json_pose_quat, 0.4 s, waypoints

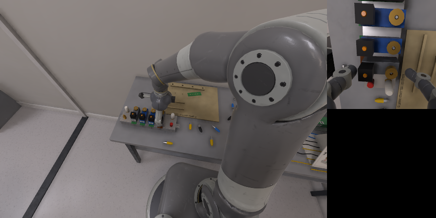R 392 282 104, 0 0 -100, 100 6 0, 94, tips 0 -60 176, 30 125 157, 0 57 178, -30 123 158. Camera 9 175 731, 55 14 -83, 24 -97 0
{"arm": {"position": [0.392, 0.282, 0.104], "rotation": [0.001, -0.685, -0.728, 0.001], "gripper": 0.094, "thumb": [0.000, -0.060, 0.176], "index": [0.030, 0.125, 0.157], "middle": [0.000, 0.057, 0.178], "ring": [-0.030, 0.123, 0.158]}}

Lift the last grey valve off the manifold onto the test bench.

{"arm": {"position": [0.390, 0.282, 0.084], "rotation": [-0.001, -0.682, -0.731, 0.002], "gripper": 0.086, "thumb": [0.000, -0.056, 0.176], "index": [0.030, 0.124, 0.157], "middle": [0.000, 0.053, 0.178], "ring": [-0.030, 0.125, 0.157]}}
